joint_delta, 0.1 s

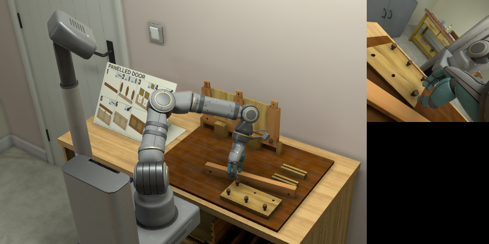R joints -37 58 -74 98 -148 -95 -49, 369 -123 88, 3 0 -100, -100 0 -3, 21, tips 13 22 104, 20 56 105, 5 57 105. Torso joints 573. Base. Camera -887 -927 1269, 65 53 -54, 60 -80 -6

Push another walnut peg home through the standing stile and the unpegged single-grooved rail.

R513517515493501502501499t500500500i500500500m500500499 B500500500
